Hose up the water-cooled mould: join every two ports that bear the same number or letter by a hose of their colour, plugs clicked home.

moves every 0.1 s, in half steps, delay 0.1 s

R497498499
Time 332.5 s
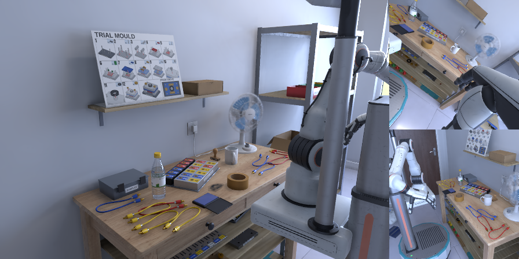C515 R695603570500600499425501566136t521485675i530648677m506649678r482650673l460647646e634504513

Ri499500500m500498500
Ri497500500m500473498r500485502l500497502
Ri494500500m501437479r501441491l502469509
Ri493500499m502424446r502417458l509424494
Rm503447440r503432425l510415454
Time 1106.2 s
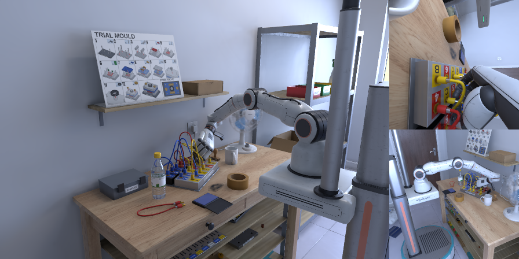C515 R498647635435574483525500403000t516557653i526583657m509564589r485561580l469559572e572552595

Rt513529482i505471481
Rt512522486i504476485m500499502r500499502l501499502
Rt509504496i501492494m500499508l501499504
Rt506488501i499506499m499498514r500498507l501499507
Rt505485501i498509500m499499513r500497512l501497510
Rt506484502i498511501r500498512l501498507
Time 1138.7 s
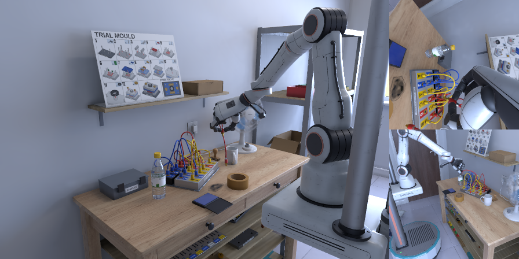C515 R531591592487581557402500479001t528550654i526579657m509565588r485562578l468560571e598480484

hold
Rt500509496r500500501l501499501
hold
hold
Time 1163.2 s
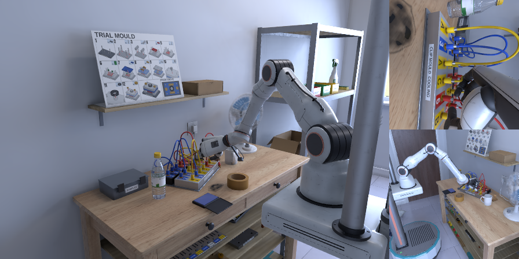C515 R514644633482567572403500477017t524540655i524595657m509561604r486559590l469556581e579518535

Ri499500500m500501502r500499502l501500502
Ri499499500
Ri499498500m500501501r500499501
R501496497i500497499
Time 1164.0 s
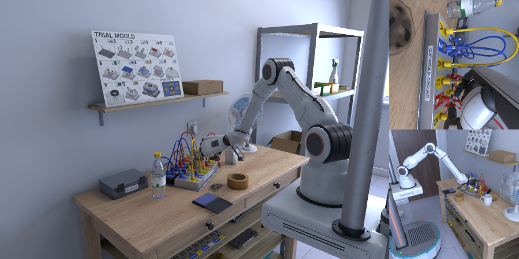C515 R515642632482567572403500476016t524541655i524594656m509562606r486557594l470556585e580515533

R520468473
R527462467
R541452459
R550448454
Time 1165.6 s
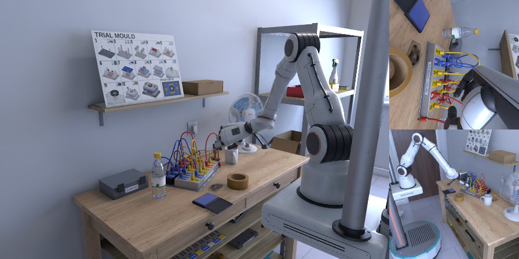C515 R537624618474565572406500466011t524543655i525590657m509562605r486557594l470556585e595501524

R503544567505470504500t501505497i501494497m500500498r500500498l500500498
R502540563505474504500t500499500i500498500m500500501r499500500l500499500
R503534555505478502500t500502500i500497500m500500501
R501528543505482502500t501509497i502491496m500500497r500500497l500500498
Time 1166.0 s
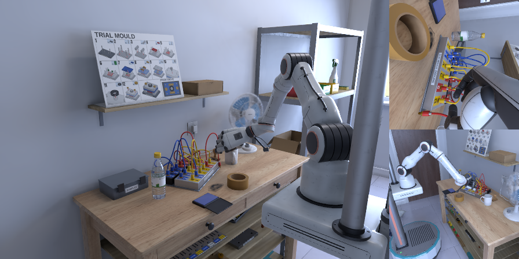C515 R536632631459562567414499449007t525546653i525586655m509562604r486557593l470556584e597514537

R500522534504486503500t500501501i500501501m500500501r500500501l500501500
R500516525503488501500i499503502m500500501r500500501l500500501
R501506513503494501500
hold
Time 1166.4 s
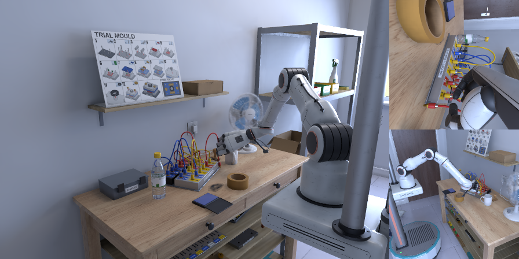C515 R536638639451561562421500438004t525548654i525586656m509562605r486557593l469556584e598527544

Ri500501500l501500500
hold
hold
hold
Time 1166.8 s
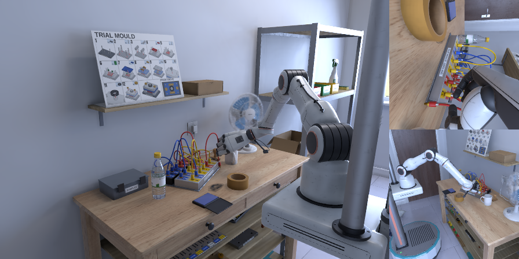C515 R536638640450560563422500438007t524546655i525587657m509562605r486557594l470555585e598528545

R498498496 B500499500
R498498492 B501498500
R498498492 B501497500
R497496490 B502496500
R498496488 B502495500
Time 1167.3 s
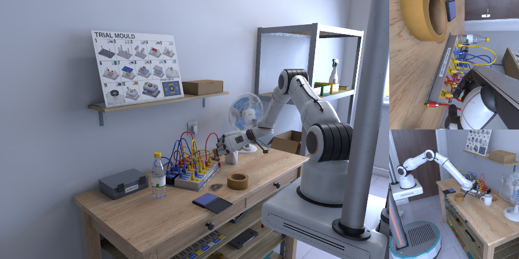C515 R536639640450560563421500438007t524546655i525587657m509562605r486557594l470555585e598527545

R497498486 B502495500
R496500484 B502494500
R494498485 B503493500
R493498483 B503492500
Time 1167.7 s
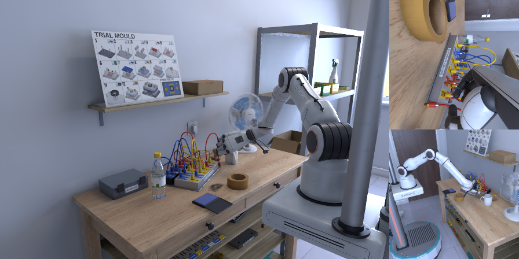C515 R536638640450560563422500438007t524546655i525588657m509562605r486557594l470555585e598525547

R495496482 B503492500
R495496478 B504491500
R494498476 B504490500
R492500477 B504490500
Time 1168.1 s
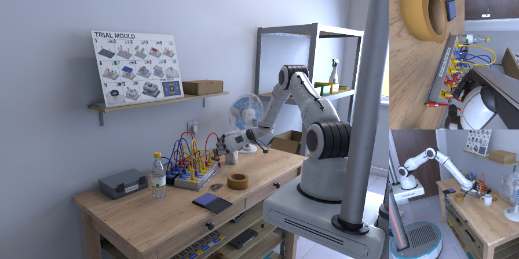C515 R535638640450560563421500438007t524546655i525588657m509562605r486557594l470555585e599522550

R494496476 B504489500
R492498473 B505489501
R490500474 B505488501
R489498472 B505487500
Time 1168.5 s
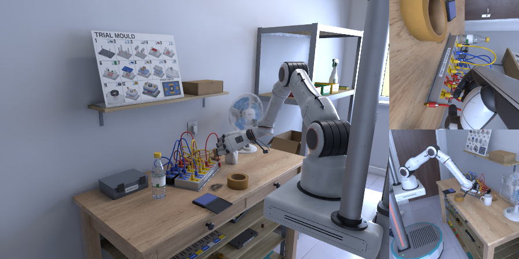C515 R535638639450560563422500438007t524546655i525588657m509562605r486557594l470555585e600520552

R491496471 B505487500
R492498468 B505486500
R490498469 B505486500
R490498469 B506486500
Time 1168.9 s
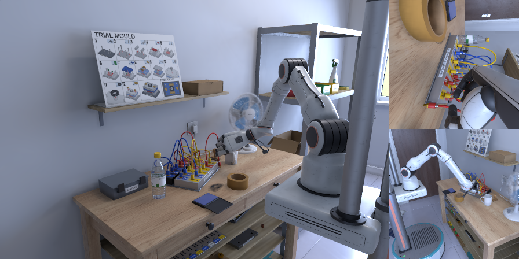C515 R535638639450560563422500438007t524546655i525588657m509562605r486557594l470555585e600517555

R489498467 B506486500
R489498467 B506485500
R489498467 B506484500
R490498465 B506484500
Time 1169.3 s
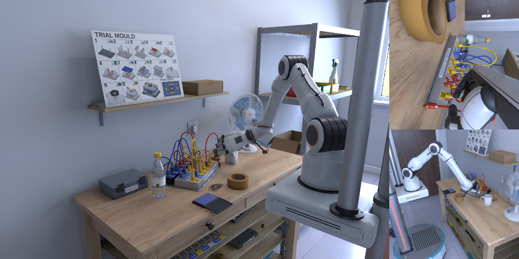C515 R535638639450560563421500438007t524546655i525588657m509562605r486557594l470555585e601514559

R490498465 B506484500
R488498466 B506485500
R488498466 B507484501
R488498466 B507484501
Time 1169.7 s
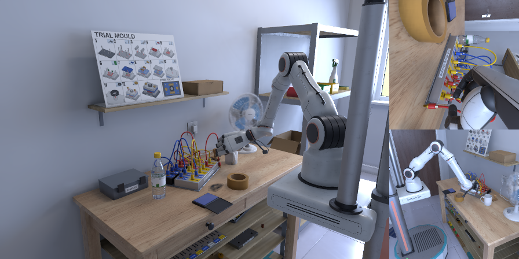C515 R535638639450560563422500438007t524546655i525588657m509562605r486557594l470555585e602511564

R490500465 B506484500
R490498465 B506484500
R488496466 B506484500
R488498466 B506484500
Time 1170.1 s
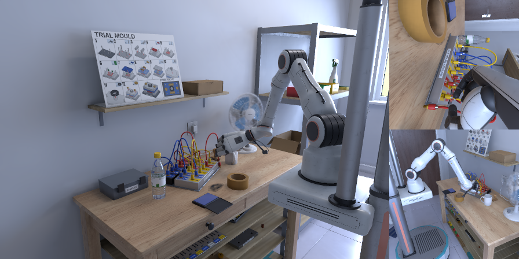C515 R534638638450560563422500438007t524546655i525588657m509562605r486557594l470555585e603508568

R490500465 B506484500
R490498469 B506485500
R489498467 B506486500
R489498467 B506486500
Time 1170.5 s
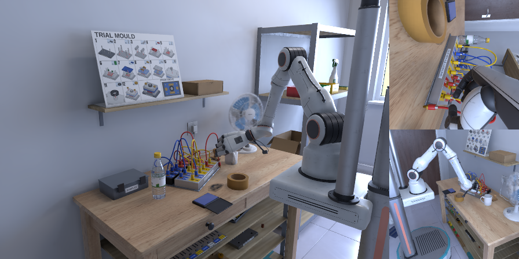C515 R534638638450560563422500438007t524546655i525588657m509562605r486557594l470555585e604505572

R489498467 B506485500
R491498471 B506486500
R491498471 B505486500
R491500471 B505487500
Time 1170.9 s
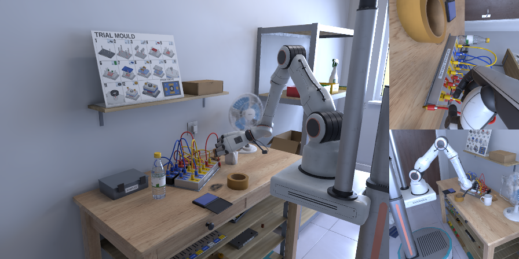C515 R534638638450560563422500438007t524546655i525588657m509562605r486557594l470555585e604503576

R494498472 B505487501
R492498473 B505488501
R490498474 B505488500
R493500474 B504489500
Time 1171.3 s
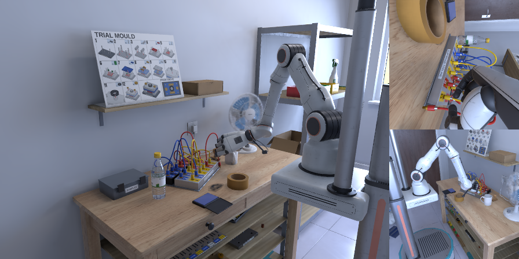C515 R534638638450560563422500438007t524546655i525588657m509562605r486557594l470555585e605502580

R495498478 B504490500
R495498478 B504490500
R494498481 B504491500
R495498482 B503492500
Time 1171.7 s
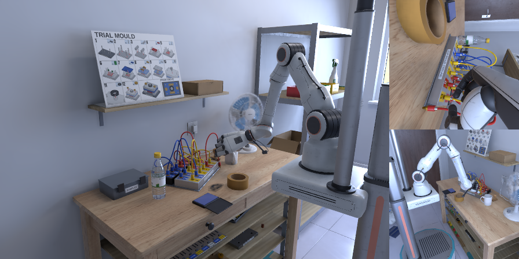C515 R534638638450560563422500438007t524546655i525588657m509562605r486557594l470555585e605501583

R495498482 B503492500
R496498484 B503493500
R495500487 B502494500
R496500489 B502495500
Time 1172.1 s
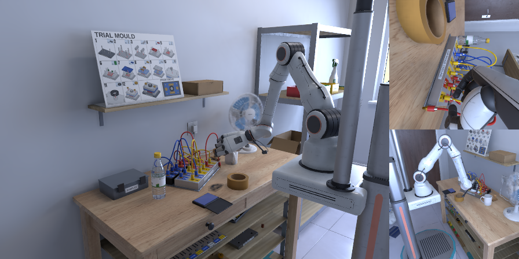C515 R534638638450560563422500438007t524546655i525588657m509562605r486557594l470555585e605500585

R499498489 B502495500
R500498491 B502496500
R501498493 B501497500
R499498494
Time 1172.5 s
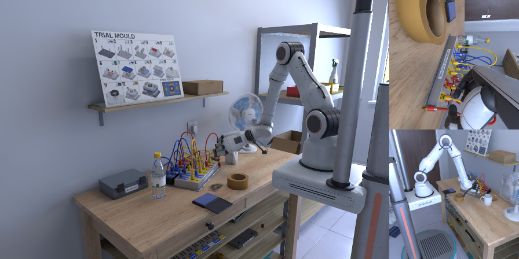C515 R534638638450560563422500438007t524546655i525588657m509562605r486557594l470555585e605500586

B500499500
hold
hold
hold
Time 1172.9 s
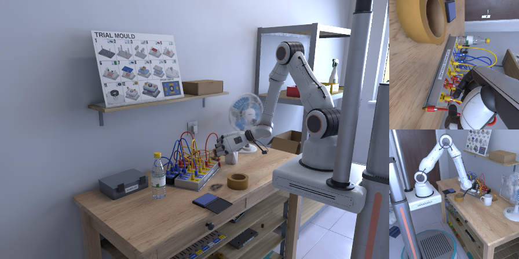C515 R534638638450560563422500438007t524546655i525588657m509562605r486557594l470555585e605499586

R498512513500504500500
R494526526500506500500
R491532533499506498500
R490528528499506498500
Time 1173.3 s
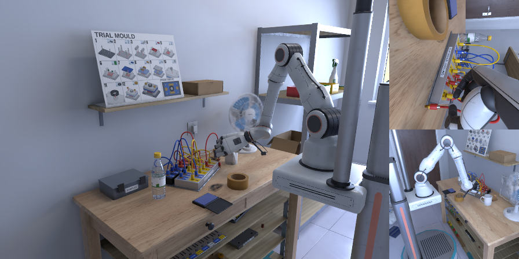C515 R533641641452560564420500440007t524546655i525588657m509562605r486557594l470555585e604502589

R491524521500504500500
R493520516
R495516512
R496510509
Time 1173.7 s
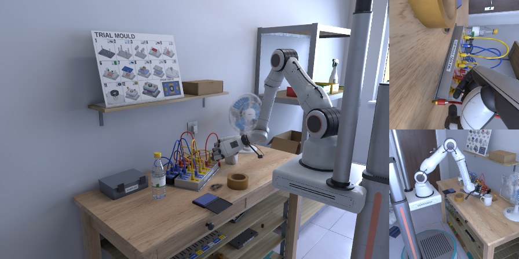C515 R531647646454560565419500442007t524546655i525588657m509562605r486557594l470555585e601508593

R497504504
hold
hold
R502498499
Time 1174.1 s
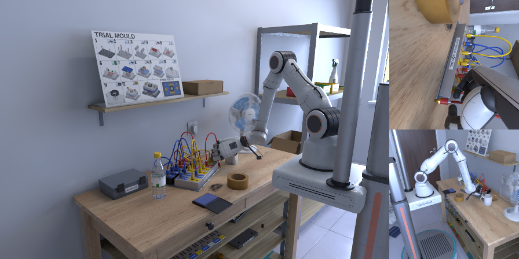C515 R530649648454560565419500442007t524546655i525588657m509562605r486557594l470555585e600509595

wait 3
R502498499
hold
hold
R501498502504496503500t500502499i500498499
R497500504506494506500t501508497i501493497m500500497r500500497l500500498
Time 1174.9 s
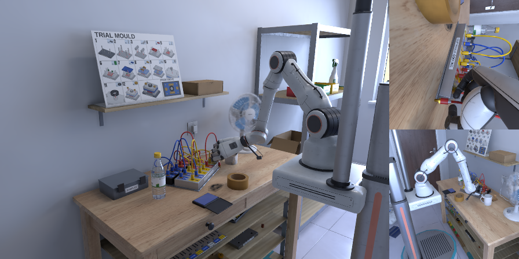C515 R530649648454560565419500442007t524546655i525588657m509562605r486557594l470555585e601509595

R496500505507492505500t500502499i500498499m500501500r501500500l500500499
R497498504507492505500t501507497i501493497m500500498r500500498l500501498
R498498501505494504500t499498502i499501502m500500502r500500502l500500501
Rt500501500i500497500m499500500r499500500l501500500
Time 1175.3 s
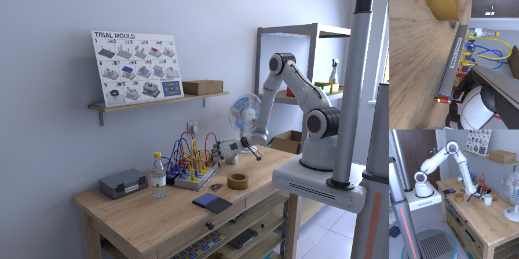C515 R529649649448555565422500437000t525551653i526583655m509562604r486557593l470556583e601512597

R502498499t499496502i499503502m500500502r500500502l501500501
Rr500500501
Rt500502501i500498501l500500501
R500498500t500505500i501495500
